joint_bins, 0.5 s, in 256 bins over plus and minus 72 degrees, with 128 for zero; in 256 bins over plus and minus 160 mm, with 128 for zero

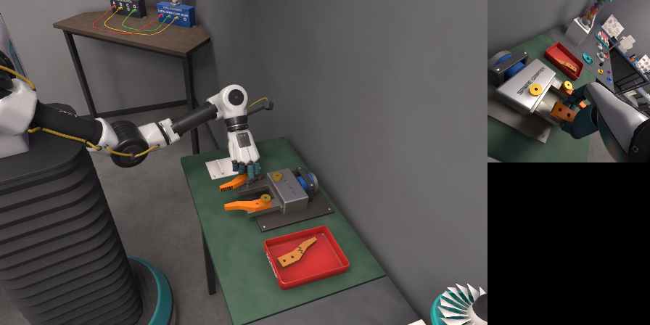R joints 40 -8 61 -44 -107 93, 540 -265 90, 0 0 -100, -15 -99 0, 22, tips 14 28 124, 23 65 125, 6 65 125, -10 43 55, -22 42 51. Torso joints 441. Base. Camera 180 -894 751, 37 67 -65, 88 -47 1

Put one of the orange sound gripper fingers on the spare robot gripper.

127 128 123 128 132 133 20 128 128 128 128 128 128 128 128 128 128 128 128 128 128 128 128 128 128 128
